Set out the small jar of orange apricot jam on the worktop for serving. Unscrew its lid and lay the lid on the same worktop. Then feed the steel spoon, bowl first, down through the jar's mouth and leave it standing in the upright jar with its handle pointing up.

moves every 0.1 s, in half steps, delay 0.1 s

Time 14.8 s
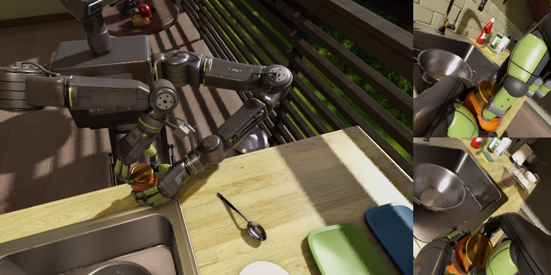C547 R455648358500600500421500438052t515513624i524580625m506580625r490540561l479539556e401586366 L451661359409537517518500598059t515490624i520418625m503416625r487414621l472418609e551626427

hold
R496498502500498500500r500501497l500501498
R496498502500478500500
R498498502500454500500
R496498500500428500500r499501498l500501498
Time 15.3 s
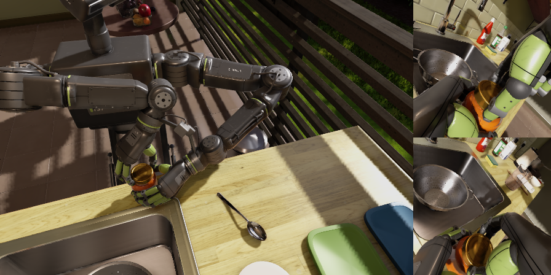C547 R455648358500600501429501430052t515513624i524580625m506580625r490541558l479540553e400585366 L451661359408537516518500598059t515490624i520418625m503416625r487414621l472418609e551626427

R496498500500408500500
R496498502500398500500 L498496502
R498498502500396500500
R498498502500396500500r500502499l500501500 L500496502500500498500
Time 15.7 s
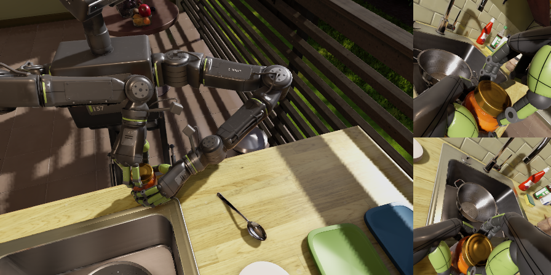C547 R455648358500600501488501401052t515513624i524580625m506580625r490542556l478541551e388584362 L451661359408537516518500598059t514490624i520418625m503416625r487413621l472418609e551626427

R498498502500398498500
R498498502500398498500e410534473
R498498502500396498500 L498496502
R498498504500400498500
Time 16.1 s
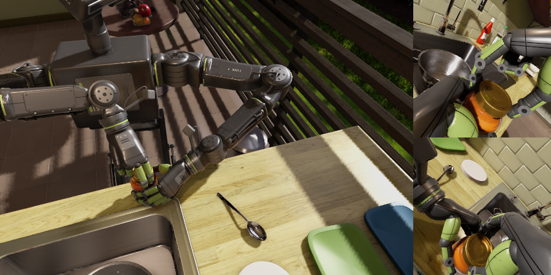C547 R455647358499600501560501420052t515513624i524580625m506580625r490543556l478542551e369589355 L452661359409537516518500598059t513491624i520418625m503416625r487413621l472418609e551626427

R500498504500404498500 Lt505458490i501524496m501513498l500503500
R500498504500406498500
R500498502498410498500
R500498502498430498500t503524496i498488499m500488498e495556486
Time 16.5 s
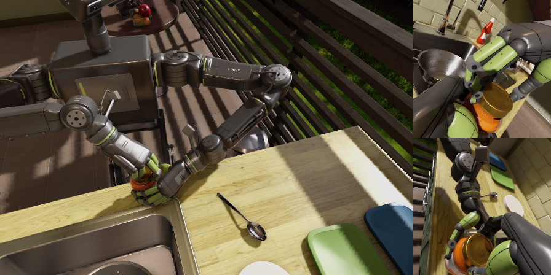C547 R455647358499600501597501478052t514513624i524580625m506580625r490543556l478542551e356600351 L452661359409538516518500598059t513491624i521419625m504416625r487413621l472418609e551626428

R498498502498464498500t501500500i500500501m500499500 Lt506457490l499504501
Rt500498500i500502500m500502500
Rt500496500i500504500m500504500
Rt500490499i500510499m500510499r500499502l500499501
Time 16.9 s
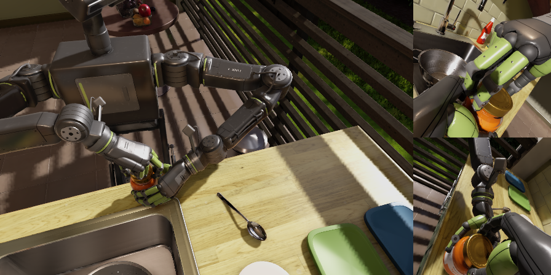C547 R455647358500600500600500501057t514510624i524582626m506582626r490543556l478542551e356607349 L452661359409537516518500598059t515491624i521418625m504416625r487414621l472419609e551626428

Rt501488499i500512499m500514499r500496504l501498505 Lr500507500l500502500
Rt501493500i500506500m500507500r500499505l500499503
R498498502t501499500i499500500m500501500r500499503l501498505
R498498502500520500500m500497500r500500506l500500503
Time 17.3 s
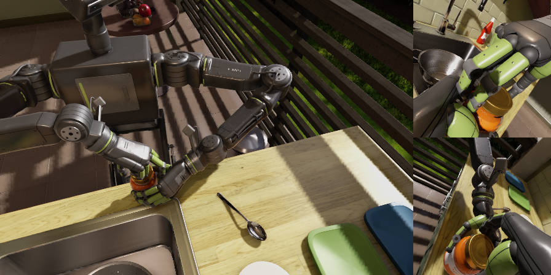C547 R455647358500600500600500501078t515500624i524592625m506593625r490541560l478541555e356608349 L452661359409537516518500598059t516491624i521418625m504416625r487414622l472419609e551626427

R498498502500554500500t500503500l500500502
R496498502500580500500l500500502
R496498504498590500500r500500502
R498498504498594500500
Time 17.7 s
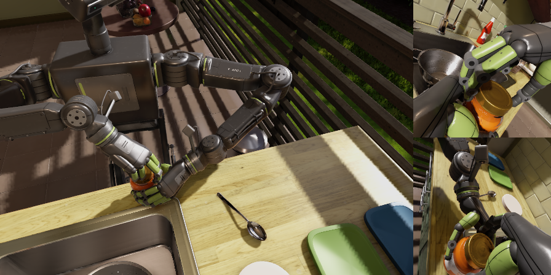C547 R455647358499600500591501460073t515503624i523590625m506591625r490541565l478540558e356601351 L451661359409537517518500598059t516491624i521418625m504416625r487414622l472419609e551626427

R500496502500596500500l501500501 Lt502457490l501502500
R500496500500598500500
R498498500500598500500
R496498502500598500500l500499501
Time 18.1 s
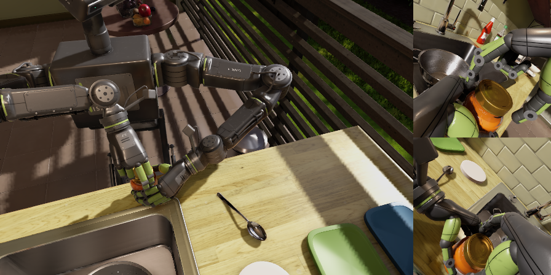C547 R455647358500600500544500410072t515503624i523590625m506591625r490540566l479540559e369589355 L452661359409537517518500598059t516491624i521418625m504416625r487414622l472419609e551626427

R496496502498598500500
R498496502498598502500
R498498502500598500500
R498498502500598500500
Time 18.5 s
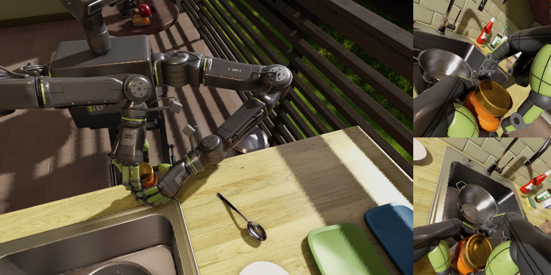C547 R455647358500600500472500404072t515503624i523590625m506591625r490540566l478539560e387585361 L452661359409537517518500598059t516491624i521418625m504416625r487414622l472419609e551626427

R498498502498596500500
R498498502498584500500
R498498502500548500500
R496498502500514500500
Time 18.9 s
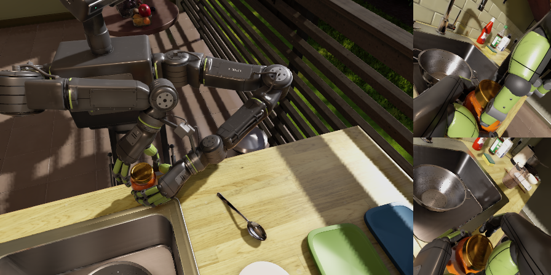C547 R455647358500600500420500440072t515503624i523590625m506591625r490540566l478539560e400587365 L452661359409537517518500598059t516491624i521418625m504416625r487414622l472419609e551626427

hold
Rt500507500i500495500m500495500
R498498502500500500500
Ri500495500m500495500
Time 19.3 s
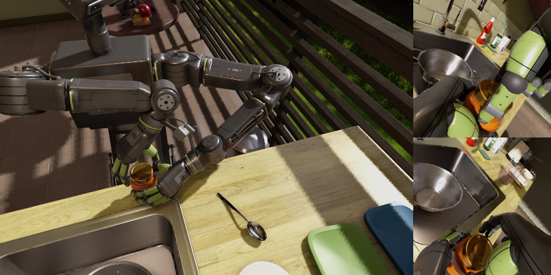C547 R455647358500600500419500442067t515506624i523588625m506588625r490540566l478539560e401588365 L451661359409537517518500598059t516491624i521418625m504416625r487414622l472419609e551626427

Rt500505500i500495500m500495500
Rt500501500i500495500m500495500
Ri500495500m500495500
Ri500495500m500495500
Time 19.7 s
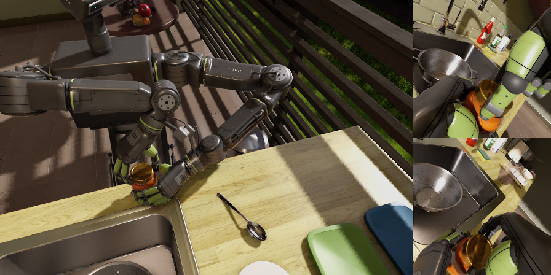C547 R455647358500600500419500442058t515509624i523582625m506582625r490540566l478539560e401588365 L452661359409537517518500598059t516491624i521418625m504416625r487414622l472419609e551626427

Ri501500500m500495500
Rt500513500i500495500r500500499l501500499
Rt502531495i499488498m500489497r500500497l501500497
Rt503545488i498479496m500481494
Rt504545487i498478496m499480494r500500497
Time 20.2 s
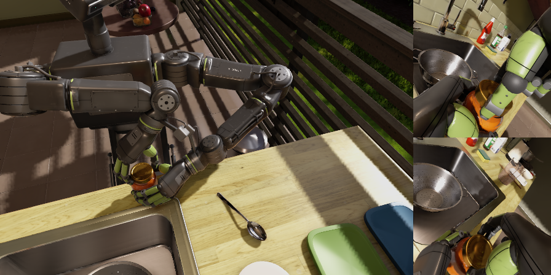C547 R455647358500600500419500442055t515511624i524580625m506580625r490540565l479539559e401588365 L452661359409537516518500598059t515491624i521418625m504416625r487414622l472419609e551626427

R498498502500488500500t504545486i498476495m499477493r500500497l501501497 Lt501457490r501507499
R498498502500452500500i497476495
R496498502500418498500r500500497
R494496502500404498500r500500497l500500498e439480483
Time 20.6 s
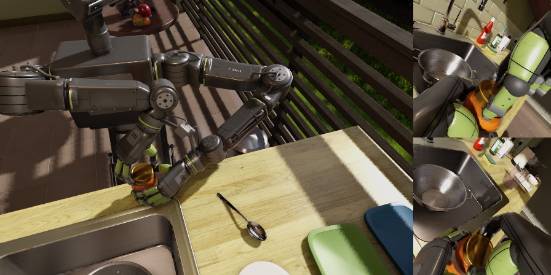C547 R455647358500600500428500430052t515513624i524580625m505580625r490540561l479540555e399587365 L452661359409537517518500598059t515491624i521418625m504416625r487414621l472419609e551626427

R496496502500402500500
R496498502500404500500m501478493r500501497l500500498
R498498502500402500500
R498498502500402500500
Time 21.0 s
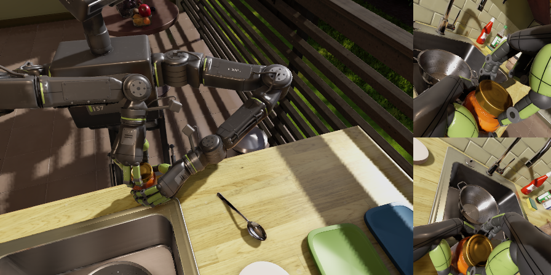C547 R455647358500600501492500400052t516512624i524580625m505579625r490540558l479540553e385585360 L451661359409537516518500598059t514491624i521418625m504416625r488414621l472418609e551626427

R498498502500402500500t503545486r499501499l500501499
R496498504500404500500 Lt504457490
R498498504500404498500
R498498502502404498500t502545486r500501499l500501499
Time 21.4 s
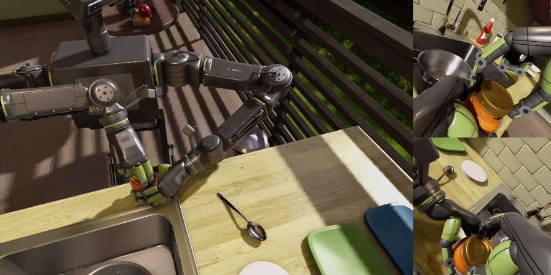C547 R455647358499600500559501419052t516513624i524580625m506580625r490542557l478541552e367591354 L451661359409537516518500598059t513491624i521419626m504416625r488414621l473418609e551626427

R498498502502406498500
R498498502500408498500 Lt505457490i499524496
R498498502500414498500
R498494502500444498500e499552488
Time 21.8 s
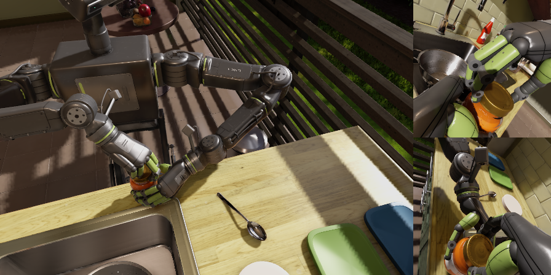C547 R455647358499600500597501476052t514513624i524580625m506580625r490542556l478542551e356603350 L451661359409538516518500598059t514491624i521419626m504416625r488414621l473418609e551626427

R498490502500478500500e505532492
Re506514497
R498496502500500500500t506544486m500477493r500501500
hold
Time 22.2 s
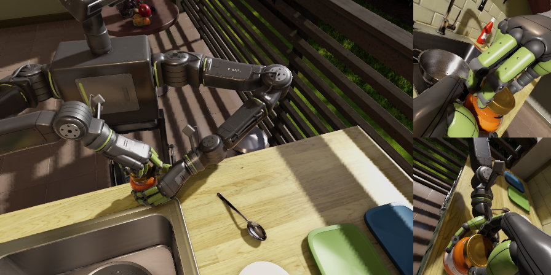C547 R455645358499600500600501501052t514513624i524580625m506580625r490542556l478542551e357610349 L452661359409537516518500598059t515491624i520418626m504416625r488414621l472419609e551626427

hold
R498484502500502500500
R498470504500506500500
R506466504500510500500
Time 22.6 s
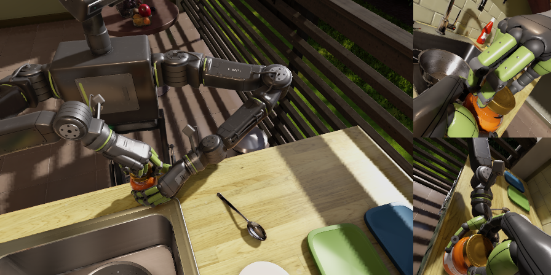C547 R455645358499600500600501501052t515513624i524580625m506580625r490543556l478542551e357610349 L451661359409537516518500598059t515491624i520418626m504416625r488414621l472419609e551626427

R511474507500512500500 L500496502
R517484507498514500500 L508496503500498500500
R521494508498514498500 L518494501500494500500
R523498508500514498500 L536492501500490500500
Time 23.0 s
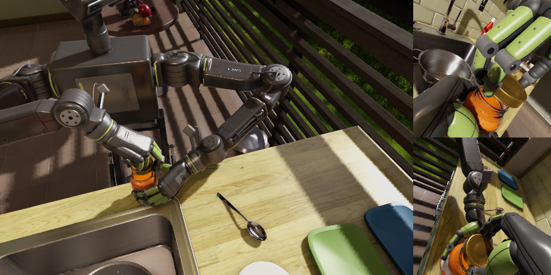C547 R458639359499600500600501492052t515512624i524580625m506580625r490543556l478542551e359605349 L452661359409537516517500599059t515491624i520418626m504416625r488414621l472419609e551626428

R521498508500512500500 L554492498500486498500
R521500510500512500500 L577492496500480498500
R521500510500514500500 L593490498498474500500
R521500510498514500500 L600490498498472500500
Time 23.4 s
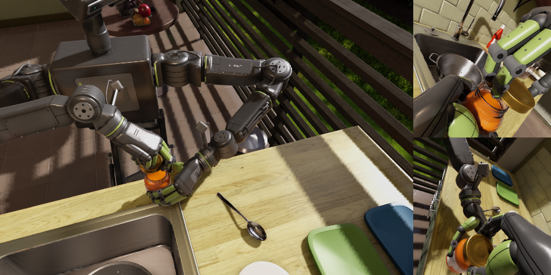C547 R463640360500600500598500483052t515512624i524580625m506580625r490543556l478542551e365602350 L464660357407537506507500600059t515491624i520418626m504416625r488414621l472419609e553626439

R521500510498512500500 L601490496500472500500
R521502508500512498500 L601494496500470500500
R519504508500514498500 L601494496500468500500
R519506508500514500500 L601494496500468498500
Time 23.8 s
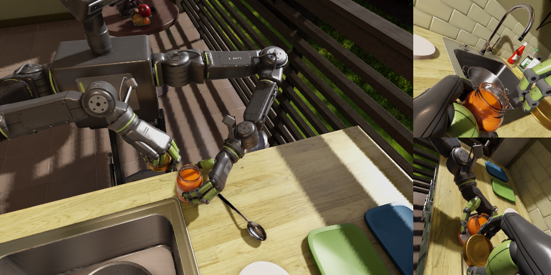C547 R468640362500600500596500473052t515512624i524580625m506580625r490543556l478542551e370600351 L486659356408537486485500599059t515491624i520418626m504416625r487414621l472419609e552625456

R519508508500512500500 L601494496500470498500
R519514508500514500500 L601496496500468500500
R521522510498516500500e520498502 L601496496500468500500e489512537
R523536510498516500500e538498507 L598496498500468500500e489520533
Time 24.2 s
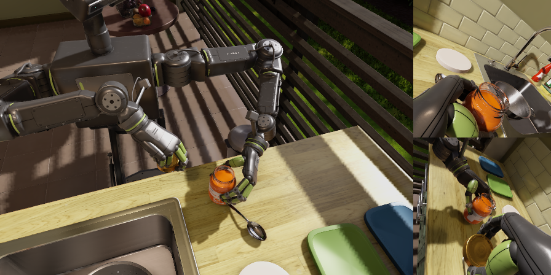C547 R473643363500600500593500463052t515512624i524580625m506580625r490543556l478542551e376599351 L509659354414537465462500592059t515491624i520418626m504416625r487414621l472419609e550624466

R525548510500518500500 L599494496500468500500e490520527
R523558510500518498500 L599496496500468500500e493516517
R519560510500518498500 L599496496500468498500e493516513
R515560507500516500500e540528501 L599496496500468498500
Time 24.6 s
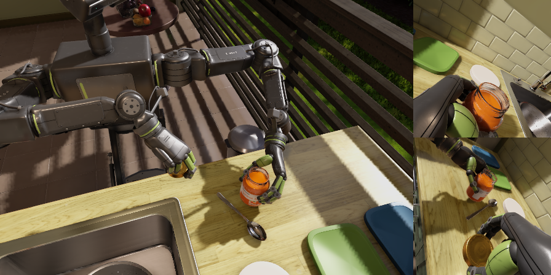C547 R479653365500600500587500452052t515512624i524580625m506580625r490543556l478542551e383601353 L531659352425537446441500581059t515491624i520418626m504416625r487414621l472419609e548628472

R515558507498516500500e538552497 L597494496500468500500
R511552507498512500500e531568494 L589496497500470500500
R505538506500508498500e520562496 L579494496500474498500
R500530502500506498500e514540499 L558498497500478498500
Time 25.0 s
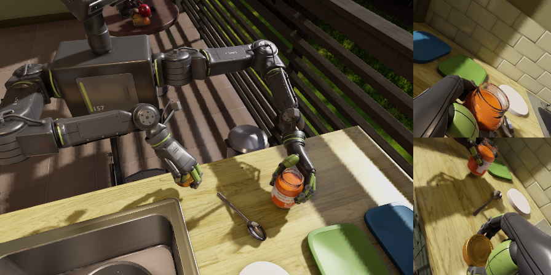C547 R483666366500600500582500442052t515512624i524580625m506580625r490543556l478542551e390610352 L553659350439537430424500565059t515491624i520418626m504416625r487414621l472419609e548629473

R498528504500506500500e512526501 L540502499500484500500
R498526504e510526501 L522510502500490500500
R498522504500502500500e508526501 L510514501500492500500
R498512502e506516500 L502516500
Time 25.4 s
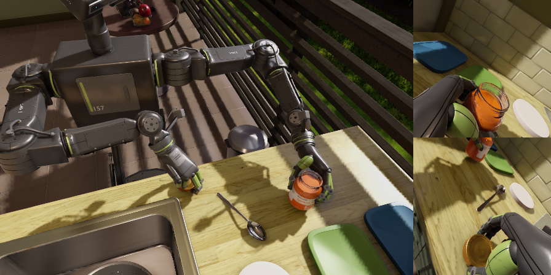C547 R483672366500600500579500439052t515512624i524580625m506580625r490543556l478542551e392618351 L564661349448537423417500556059t515491624i520418626m504416625r487414621l472419609e548628471

R496508502e504508500 L498512502500498498500
L498506502
hold
L496498502502500500500
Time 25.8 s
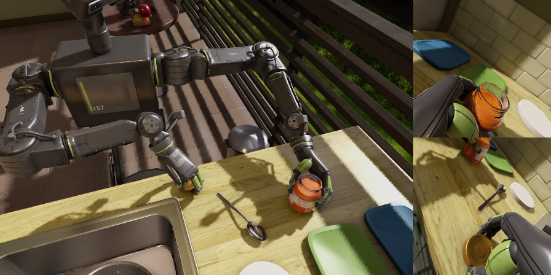C547 R484673366501600500579499438052t515512624i524580625m506579625r490543556l478542551e392619351 L564664349450537422416501554059t516491624i520418626m504416625r488414621l472419609e548630471

hold
L498498500
hold
hold
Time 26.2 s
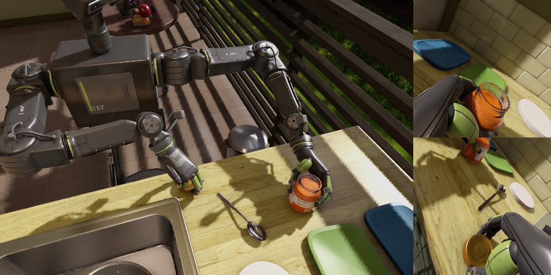C547 R484673366501600500579499438052t515512624i524580625m506579625r490543556l478542551e392620351 L564664349451538422416500554059t516491624i521418626m504417625r488414621l473419609e548629471

L498494500
hold
L498496500500500500500
hold
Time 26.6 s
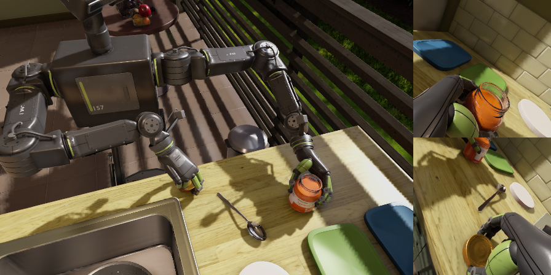C547 R484673366501600500579499438052t515512624i524580625m506579625r490543556l478542551e392619351 L564664349451538422416500554059t516491624i521418626m504417625r488414621l473419609e548629471

L498494502
hold
Rt503545486i497476495m501478494 Lt501457489r500507500
hold
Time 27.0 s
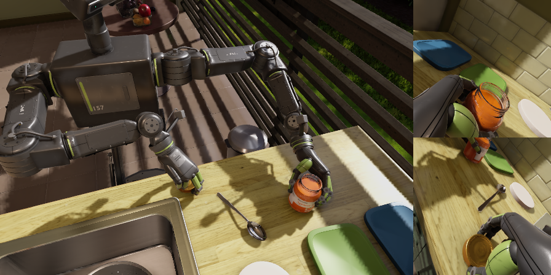C547 R484673366501600500579499438052t515512624i524580625m506579625r490543556l478542551e392619351 L564664349451538422416500554059t516491624i521418626m504417625r488414621l473419609e548629471

hold
hold
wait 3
R496514502t501526495i498486498m500488497e504514500 L496500500t501475497i500514499m501507499r500504500l500501500
R496516502t500503500i500499500m500499500e508520501 L498502502498500502500t500498500i500501500m500501500r500501500l500501500
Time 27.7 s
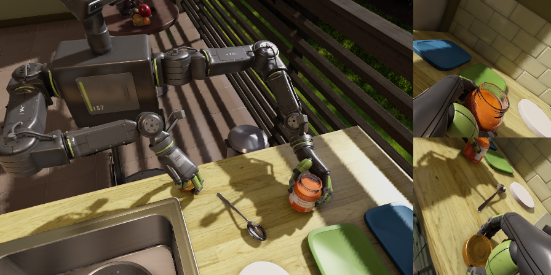C547 R484673366501600500579499438052t515512624i524580625m506579625r490543556l478542551e392619351 L564664349451538422416500554059t515491624i520418626m504416625r487414621l472419609e548629471

R496506502502500504500t500498500i500502500m500502500e506514502 L503496512t500502500i500498500m500498500r500498500l500498500
R494490500502502502500t500496500i500504500m500504500 L512490523t500503500i500496500m500496500r500496500
R484462499502504496500t500491499i500509500m500509500r500499502l500499501 L521482536t500508500i500491500m500491500r500491500l499489499
R472434498503508488500t500488499i499515500m500515500r500497503l500499504 L526474548t501519498i500480499m500480499r500481500l500482495
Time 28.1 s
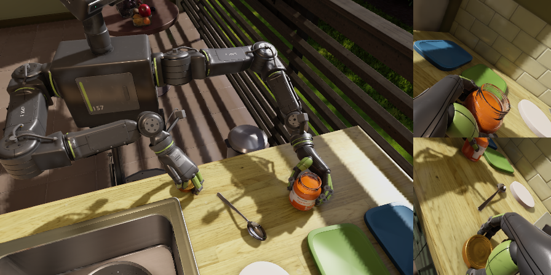C547 R483673366500600501578500438058t515508624i524582625m506582625r490543556l478542551e392621351 L566664351450537421416500554064t515495624i520416626m504414626r487412622l472417609e547631473

R456428496508514479500t500493500i500509500m500509500r500499503l500499503 L527466556t500519498m500481500l500483494e480506543
R446436496510518473500t500499500i500502500m500503500r500499506l501499505 L529462559t500512499m500487500e481512537
R440444495510518473500m500498500r500499505 L533454559t500503500i500495499m500496500l500495497e479510538
R442446495510518473500t500503500r500500504l500500503 L537452561l500498499
